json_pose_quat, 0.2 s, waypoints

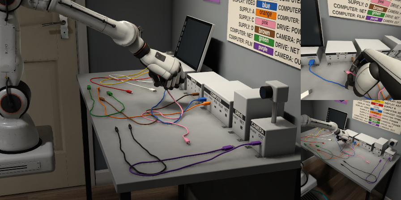R 640 24 858, 19 36 -91, 87 -50 -2, 0, tips 26 52 154, 26 80 156, 9 64 88, -15 61 79, -32 60 71. Base. Camera 186 -1503 1327, 23 92 -31, 97 -24 -1
{"arm": {"position": [0.640, 0.024, 0.858], "rotation": [0.114, -0.848, -0.487, -0.176], "gripper": 0.000, "thumb": [0.026, 0.052, 0.154], "index": [0.026, 0.080, 0.156], "middle": [0.009, 0.064, 0.088], "ring": [-0.015, 0.061, 0.079], "little": [-0.032, 0.060, 0.071]}, "base": [0.000, 0.000, 0.000]}

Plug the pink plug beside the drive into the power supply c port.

{"arm": {"position": [0.640, 0.055, 0.854], "rotation": [0.093, -0.889, -0.409, -0.186], "thumb": [0.029, 0.072, 0.144], "index": [0.030, 0.061, 0.144], "middle": [0.009, 0.064, 0.089], "ring": [-0.015, 0.062, 0.079], "little": [-0.031, 0.060, 0.070]}}
